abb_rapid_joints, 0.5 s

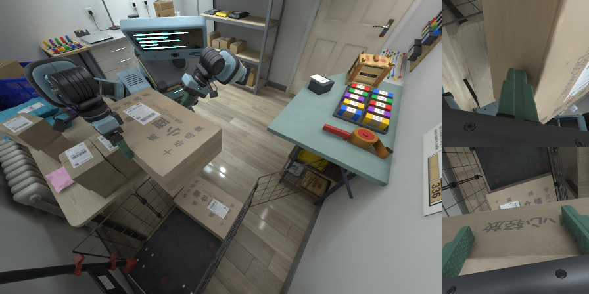R joints 14 127 37 86 120 -92 97, 510 -443 1097, 19 -3 -98, -97 -19 -18, 104. L joints 134 -3 -60 71 -67 86 -104, 445 -168 1101, -26 -61 -75, -1 -77 64, 0. Torso joints 293. Base. Camera 972 -397 1490, -49 40 -77, 65 76 -2
T_ROB_R: MoveAbsJ [14.1,127.2,36.5,86.2,119.6,-92.0,97.1], vmax, fine, tool0;
T_ROB_R: g_MoveTo 104.1;
T_ROB_L: MoveAbsJ [133.8,-3.1,-59.6,70.7,-66.9,85.9,-104.0], vmax, fine, tool0;
T_ROB_L: g_MoveTo 0.0;
Set_torso [293.2];
Set_base [0.0,0.0,0.0];

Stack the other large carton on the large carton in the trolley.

T_ROB_R: MoveAbsJ [15.0,128.1,37.0,87.6,120.2,-91.8,99.2], vmax, fine, tool0;
T_ROB_R: g_MoveTo 104.0;
T_ROB_L: MoveAbsJ [133.4,-3.4,-59.0,71.5,-67.5,83.1,-104.0], vmax, fine, tool0;
Set_base [16.1,3.4,0.8];
